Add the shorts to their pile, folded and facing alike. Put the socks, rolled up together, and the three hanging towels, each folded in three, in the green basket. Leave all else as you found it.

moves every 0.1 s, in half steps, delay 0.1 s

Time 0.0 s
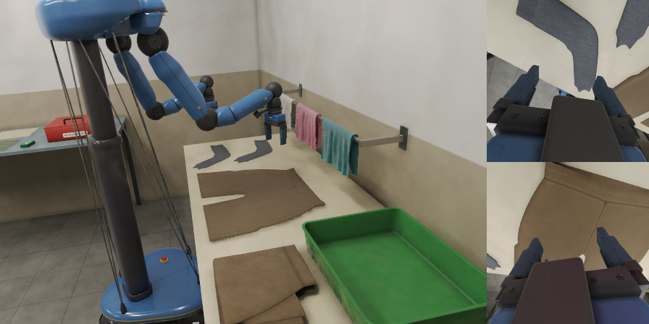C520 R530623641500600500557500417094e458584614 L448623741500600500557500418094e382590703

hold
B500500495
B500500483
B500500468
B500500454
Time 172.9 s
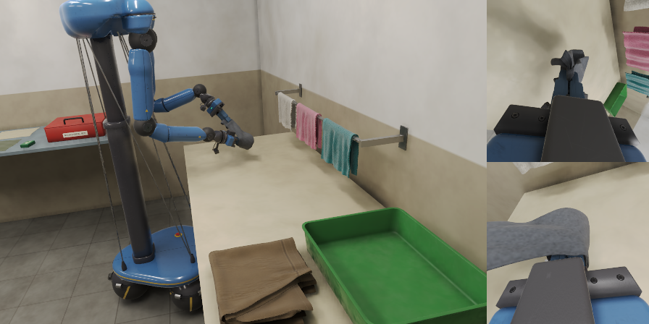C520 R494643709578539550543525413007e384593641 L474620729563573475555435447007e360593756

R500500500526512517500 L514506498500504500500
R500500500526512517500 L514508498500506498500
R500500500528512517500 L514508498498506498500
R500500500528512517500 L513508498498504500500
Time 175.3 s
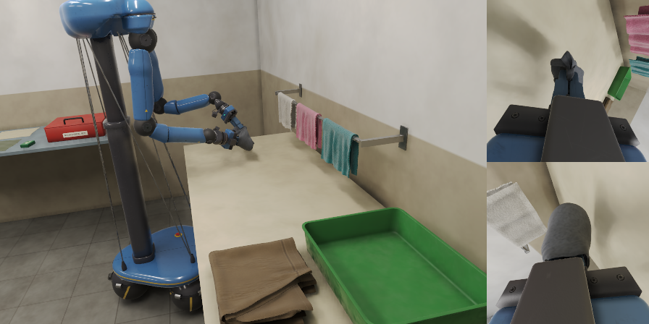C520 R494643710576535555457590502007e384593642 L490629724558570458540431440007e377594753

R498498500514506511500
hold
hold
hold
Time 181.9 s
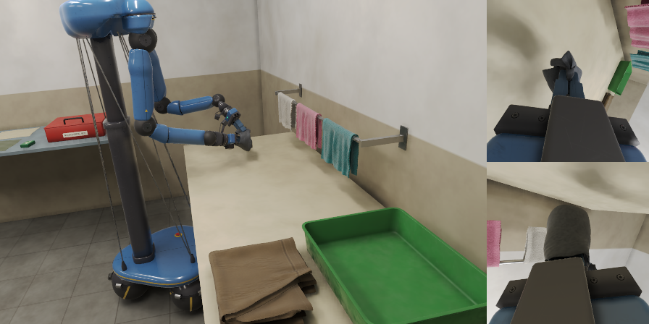C520 R494642710576531558435531569007e384593642 L494632720557568454536429439006e381594753

R500498500528510517500 L505502495
R500498498526510517500 L505502495
R500498498524510516500 L505502495
R498500500516506511500
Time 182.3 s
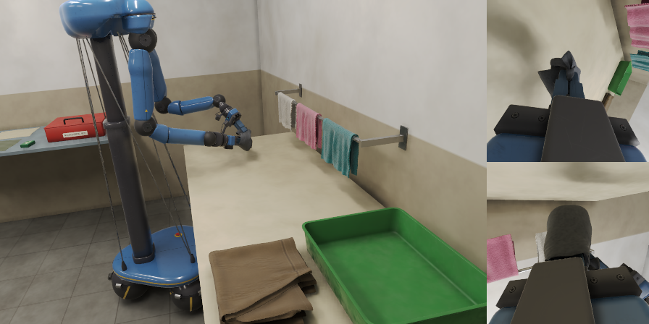C520 R495642710576530558437508578007e384593642 L495632718557568454536429439007e382594753

hold
hold
hold
hold
hold
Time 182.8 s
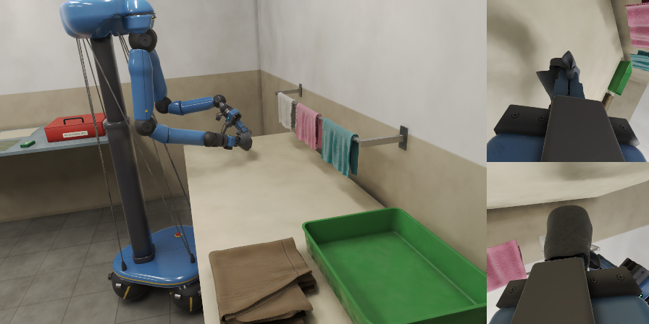C520 R494642710576529558438502579007e384593642 L495632718557568454536429439007e383594753

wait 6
L500504500500500500510
L502506502500500500513
L501506504
L499504504500500500520
R500498500 L496502501
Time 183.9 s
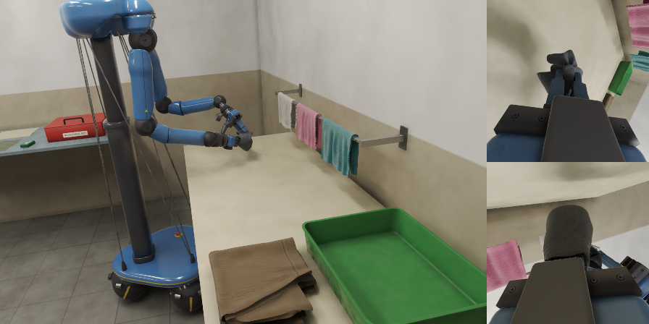C520 R494642710576529558439502579007e384593642 L496634719557568454536429439026e383594753

L495500503500500500506
L493494507
L486484510500500500504
L481476513
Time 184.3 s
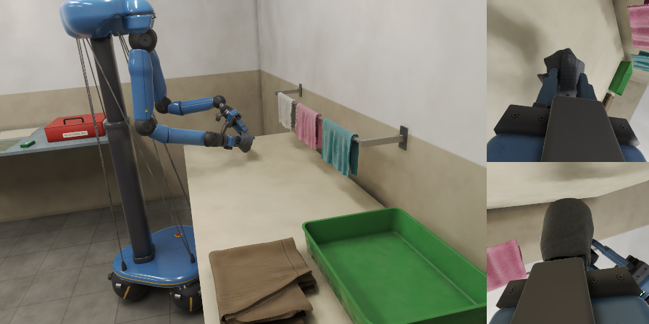C520 R494642710576529558439502579007e384593642 L494633720556568454536429439039e381594753

L479470515500500500505
L480472511
L484478507502500502508
L491490505507500509500
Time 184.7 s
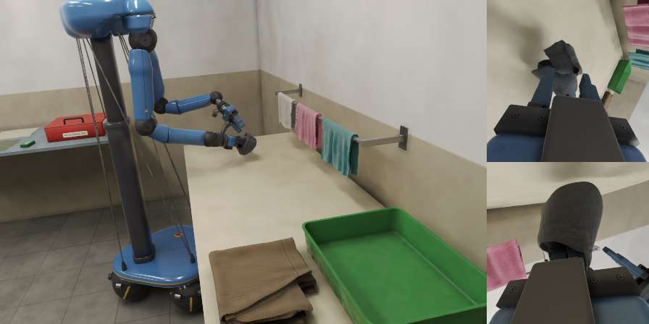C520 R494642710576529558439502579007e384593642 L490627722556569454536429439051e377594753

L497498504511500516509
L500502500515502521500
L501502496516502523508
L503502494516502523500
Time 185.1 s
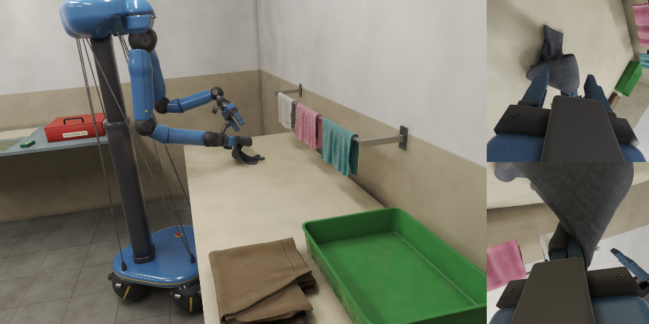C520 R494642710576529558439502579007e384593642 L489627723547579460544440433068e384593753

L505502493514502523508
L508502489514502523500
L510502488516502523508
L515502484517500521500
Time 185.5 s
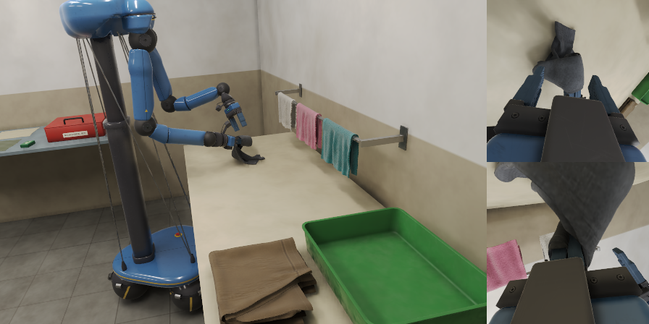C520 R494642710576529558439502579007e384593642 L490627721531590470552457426084e396591750

L520500481515500521509
L522500479514502523500
L524500480515502521500
L515500486510500512500
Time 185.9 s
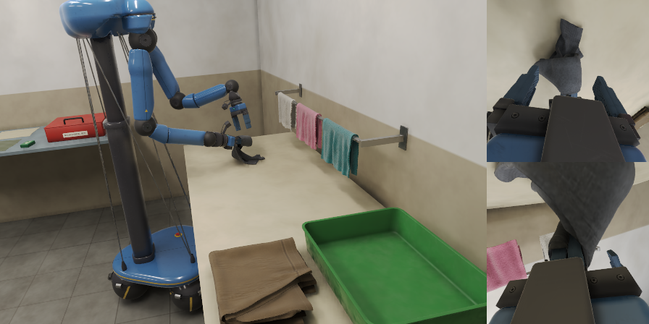C520 R494642710576529558439502579007e384593642 L495628717516597481557475422094e411585745

L505498495503500505500
hold
L498498502
hold
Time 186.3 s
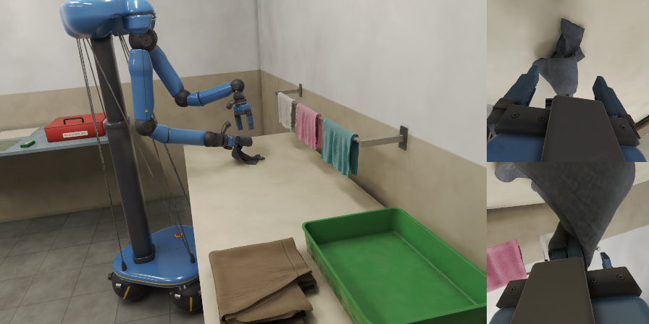C520 R494642710576529558439502579007e384593642 L496628716512598484558480421094e413584744

hold
R500498500500498500500 L495496528504510499496
R500496502502496500500 L488492555509522497492
R501496504502494500500 L484490566511524498500
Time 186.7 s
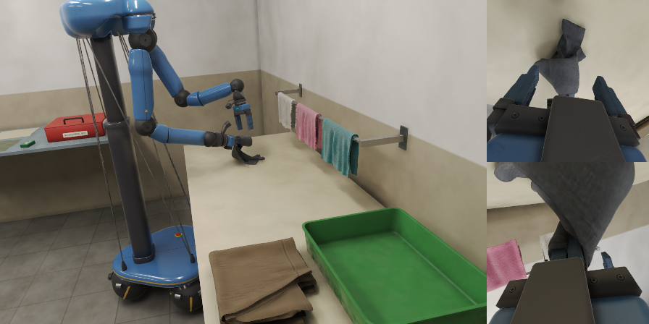C520 R494642710575529559438502578007e384593643 L495627720512598485553481417094e411585746

R501494504502492500500 L482490566513524498494
R501494504502492498500 L485490564513524498500
R501492504502494498500 L487492563513524498496
R503490505502494500500 L488494559513524498500
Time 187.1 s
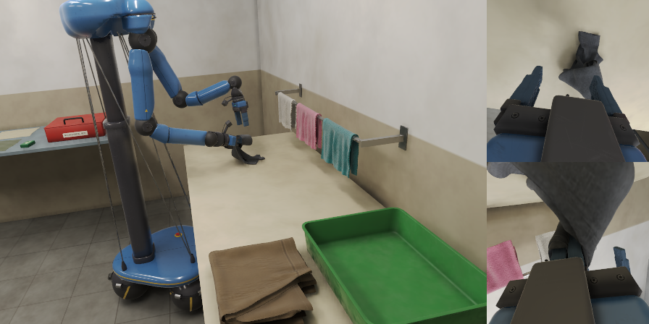C520 R495641711572528564434501575007e385593644 L492625734511599491536488408078e408587749

R503490505500494500500 L488492557511524498496
R503490505502494500500 L488494557511524498500
R501488504502492500500 L490496555513524498496
R503486507502492500500 L491496553513524498500
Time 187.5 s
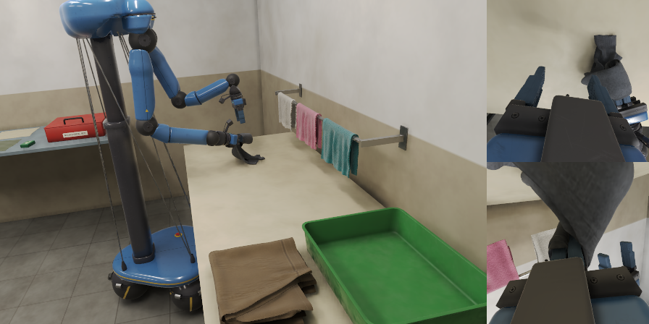C520 R496638712569527567430500572007e386593644 L490624747512599497518495402070e406588752

R503488507502492498500 L491496551511524498497
R503486507502490498500 L492498547508526499500
R503484507502488500500 L494500546508526499500
R505482509502486500500 L494500546506526499500
